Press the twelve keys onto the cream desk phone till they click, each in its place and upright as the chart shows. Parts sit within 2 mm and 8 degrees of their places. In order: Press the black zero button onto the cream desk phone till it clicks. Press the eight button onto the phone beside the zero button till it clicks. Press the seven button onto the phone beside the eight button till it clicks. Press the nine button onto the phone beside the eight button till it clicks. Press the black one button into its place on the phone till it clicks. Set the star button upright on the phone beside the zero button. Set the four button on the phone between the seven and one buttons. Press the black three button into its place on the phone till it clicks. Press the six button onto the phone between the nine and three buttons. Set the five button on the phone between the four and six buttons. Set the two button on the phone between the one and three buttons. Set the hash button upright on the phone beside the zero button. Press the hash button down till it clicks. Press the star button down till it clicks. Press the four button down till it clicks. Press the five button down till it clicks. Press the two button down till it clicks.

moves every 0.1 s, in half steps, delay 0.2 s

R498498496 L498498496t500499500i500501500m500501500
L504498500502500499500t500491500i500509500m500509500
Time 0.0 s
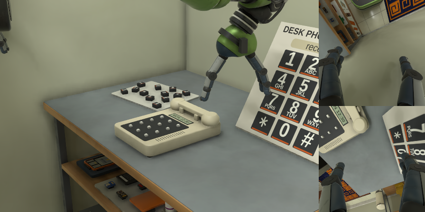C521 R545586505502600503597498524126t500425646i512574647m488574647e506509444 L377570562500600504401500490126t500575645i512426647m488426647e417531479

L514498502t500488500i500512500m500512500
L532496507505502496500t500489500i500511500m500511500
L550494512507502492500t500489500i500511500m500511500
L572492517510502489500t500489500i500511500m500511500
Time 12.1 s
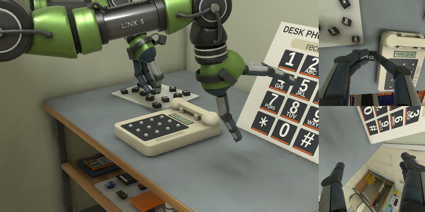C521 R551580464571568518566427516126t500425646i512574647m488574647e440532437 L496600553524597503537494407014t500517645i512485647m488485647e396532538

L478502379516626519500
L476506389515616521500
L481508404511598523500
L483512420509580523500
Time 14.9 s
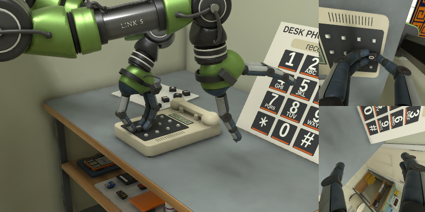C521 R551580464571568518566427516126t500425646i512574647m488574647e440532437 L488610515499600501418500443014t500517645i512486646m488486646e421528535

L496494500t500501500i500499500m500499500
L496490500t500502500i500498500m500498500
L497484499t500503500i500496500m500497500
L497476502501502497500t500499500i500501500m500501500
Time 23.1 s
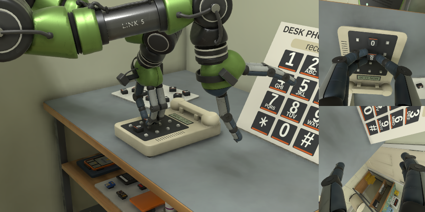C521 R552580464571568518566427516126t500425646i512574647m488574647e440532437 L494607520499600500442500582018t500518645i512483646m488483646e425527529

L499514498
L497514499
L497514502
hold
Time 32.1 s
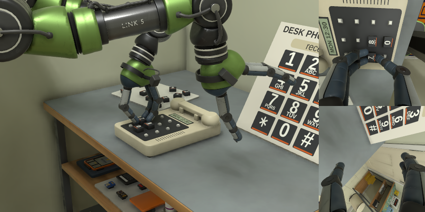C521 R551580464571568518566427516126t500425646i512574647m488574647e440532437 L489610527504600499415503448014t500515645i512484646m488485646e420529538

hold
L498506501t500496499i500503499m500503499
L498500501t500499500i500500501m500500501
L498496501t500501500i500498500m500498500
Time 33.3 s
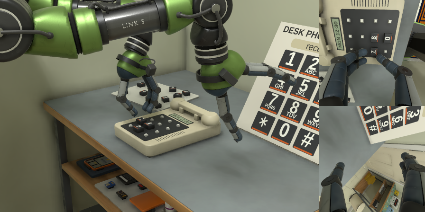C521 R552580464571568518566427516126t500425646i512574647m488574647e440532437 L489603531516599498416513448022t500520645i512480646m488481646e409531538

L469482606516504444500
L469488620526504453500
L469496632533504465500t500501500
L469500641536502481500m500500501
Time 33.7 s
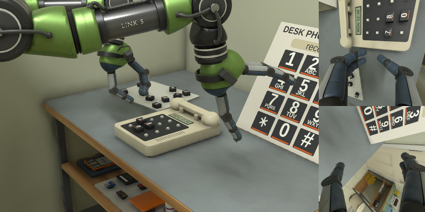C521 R551579464571568518566427516126t500425646i512574647m488574647e440532437 L484599549548588505424544453024t500521645i512480646m488480646e387531536

L471506644535500500500
L471510644527500522500
L475516642517500537500
L478520636505502548500
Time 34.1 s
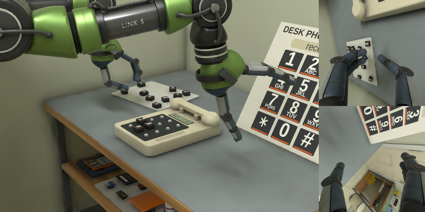C521 R551580464571568518566427516126t500425646i512574647m488574647e440532437 L479599574551583520425555464025t500522645i512480646m488480647e386531533

L480524628493504555500
L482528612481504558500
L485530597472504556500
L490532573472504547500
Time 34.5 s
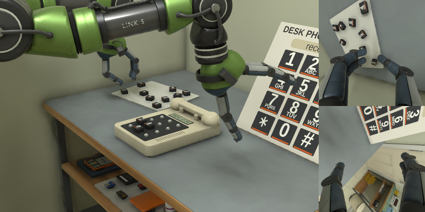C521 R552580465571568518566427516126t500425646i512574647m488574647e440532437 L474604597525596516411529465025t500522645i512480646m488480647e406531545

L493532548476502537500
L495524524485500522500
L496514509
L496504500499500503500
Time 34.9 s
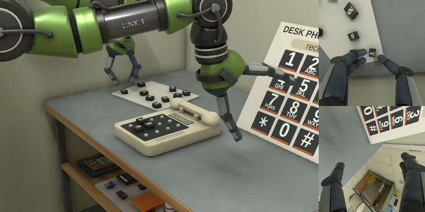C521 R552580465571568518566427516126t500425646i512574647m488574647e440532437 L472611607501600500407501464025t500522645i512480646m488480647e425524562

hold
L499498498
hold
hold
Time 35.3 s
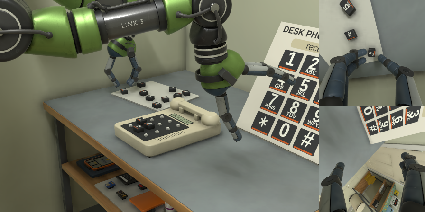C521 R551580464571568518566427516126t500425646i512574647m488574647e439532437 L472611608500600500407500464025t500522645i512480646m488480647e426523563

hold
hold
L499508498
L497518499
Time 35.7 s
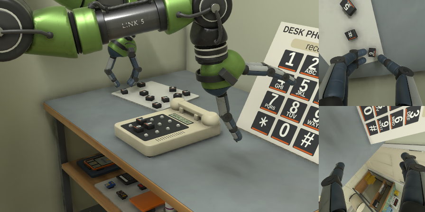C521 R552580465571568518566427516126t500425646i512574647m488574647e440532437 L472611608500600500407500464025t500522645i512480646m488480647e426523563

L499522498
L497522499
L499516498
L499510498t500497501i500503501m500505500
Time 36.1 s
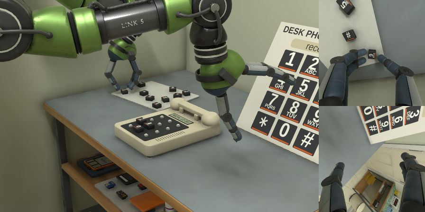C521 R551580465571568518566427516126t500425646i512574647m488574647e440532437 L472615608500600500407500464025t500522645i512480646m488480647e428522565

Lt500496501i500504501m500506500
Lt500495500
Lt500494500i500506500m500506500
Lt500496500i500506500m500506500
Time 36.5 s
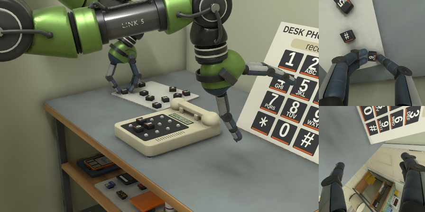C521 R551580465571568518566427516126t500425646i512574647m488574647e440532437 L472616608500600500407500464018t500519646i512483647m488484647e429521565

Lt500498499i500502499m500502499
L497500499t500495498i500503498m500504498
Lt500491496i500505497m500506497
L498498501t500490496i500507497m500507497
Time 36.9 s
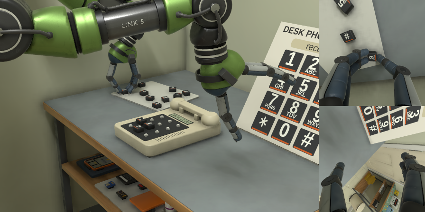C521 R551580465571568518566427516126t500425646i512574647m488574647e440532437 L472616608500600500407500464016t500518646i512484647m488485647e429521565

L497490499
L499482498501500497500m500508497
L500470488508500490500
L504462475517500481500
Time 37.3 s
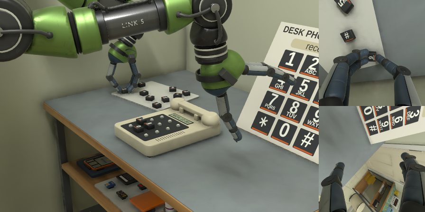C521 R552580465571568518566427516126t500425646i512574647m488574647e440532437 L472615608500600500407500464014t500516645i512485647m488486647e428522564

L506458448525498467500
L512458426529496455500
L515462403529494446500
L521466386523494440500
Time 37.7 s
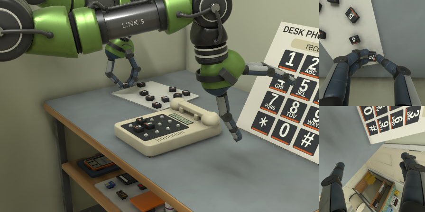C521 R552580465571568518566427516126t500425646i512574647m488574647e439532437 L474609601517598513409521465014t500516645i512485647m488486647e413529550

L526470371511494440500
L532474361499496443500
L537478353485498451500
L538482348475500461500
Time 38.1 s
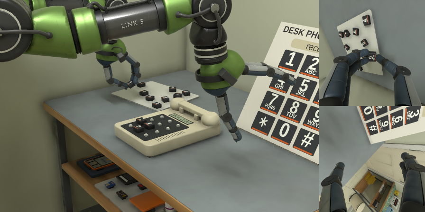C521 R551580464571568518566427516126t500425646i512574647m488574647e440532437 L480603579548584524423554465014t500516645i512485647m488486647e390532535

L539486345466502481500
L541488344461502497500
L543492347462502518500
L543496352465500535500
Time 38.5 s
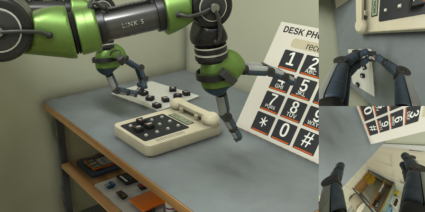C521 R551580464571568518566427516126t500425646i512574647m488574647e440532437 L487600552560579511432558455014t500516645i512485647m488486647e383531535

L544500361474496550500
L541504372483496558500
L535506386493496562500
L529510404500496563500
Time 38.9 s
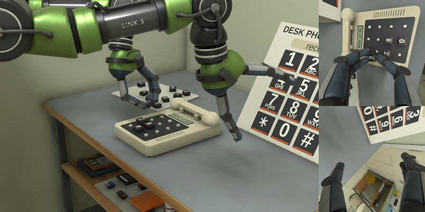C521 R552580465571568518566427516126t500425646i512574647m488574647e440532437 L495601527538592497422530445014t500516645i512485647m488486647e402532538

L521514430505496555500
L514516452506498543500
L505514476505498525500
L501510490
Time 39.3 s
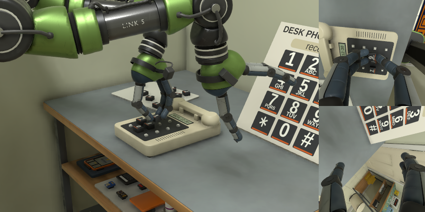C521 R552580464571568518566427516126t500425646i512574647m488574647e440532437 L499604513505600499418504443014t500516645i512485647m488486647e428526534

L497504499499500503500
hold
hold
hold
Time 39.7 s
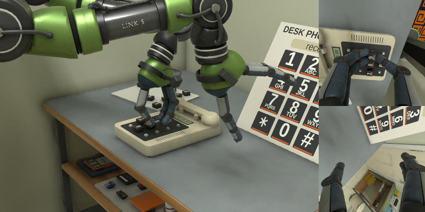C521 R551580464571568518566427516126t500425646i512574647m488574647e439532437 L499605512500600500418500443014t500516645i512485647m488486647e432524533

hold
L500508500500506500500
L499516498500510500500
L499518498
L498516501
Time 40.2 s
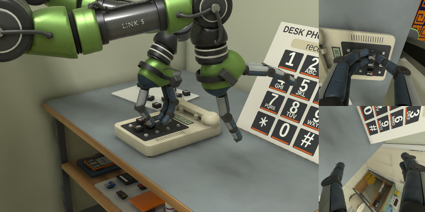C521 R552580464571568518566427516126t500425646i512574647m488574647e440532437 L500606512500600500417500445014t500516645i512485647m488486647e433524533

L498516501499502498500
L498516501
L497514499
L496512500
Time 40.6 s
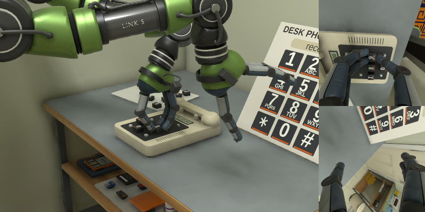C521 R552580464571568518566427516126t500425646i512574647m488574647e440532437 L500609512500600500415500447014t500516645i512485647m488486647e434523532

L496512500
hold
hold
L497504502t500494498i500505499m500506498
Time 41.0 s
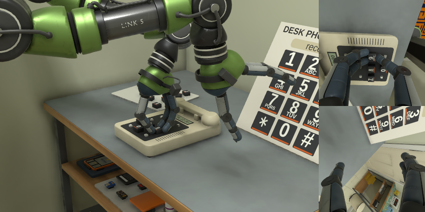C521 R551580464571568518566427516126t500425646i512574647m488574647e440532437 L500610512500600500415500447014t500516645i512485646m488486646e435523532

L497500502t500498500i500502500m500502500
L497496502t500501500i500499500m500499500
L497490499t500502500i500498500m500498500
L497482499t500503500i500496500m500496500
L497476502
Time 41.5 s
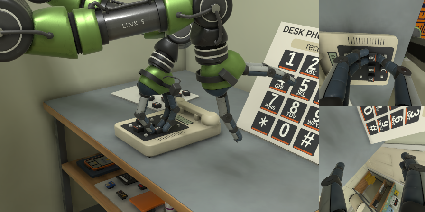C521 R552580464571568518566427516126t500425646i512574647m488574647e440532437 L500609512500600500415500447017t500518645i512484647m488485647e434523533

L494470510498502489500m500496500
L492470521497506479500i500498500
L488470539495512464500m500498500
L485474557495518452500
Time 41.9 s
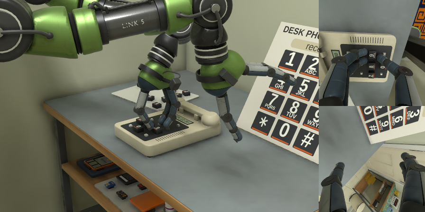C521 R552580464571568518566427516126t500425646i512574647m488574647e440532437 L500605513504600499415503448023t500521645i512481647m488481647e428526534

L481478578501526442500t500501500m500499500
L481482594509532437500
L479486610524536435500
L478490620538538438500
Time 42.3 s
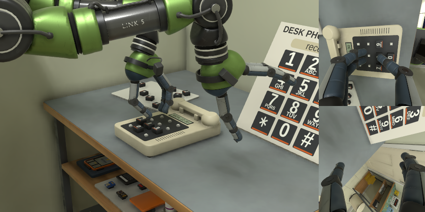C521 R552580464571568518566427516126t500425646i512574647m488574647e440532437 L498601524533594495413528459024t500521645i512480647m488480647e406531538

L476494630553538448500
L479496638562536459500
L480500644569532476500
L480504648571530491500
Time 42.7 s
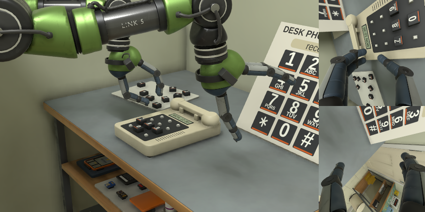C521 R551580464571568518566427516126t500425646i512574647m488574647e440532437 L495599546563577504423563490025t500522645i512480647m488480647e386531537

L482506652571528510500
L482508652565528524500
L484508651557530541500
L485512648545532553500
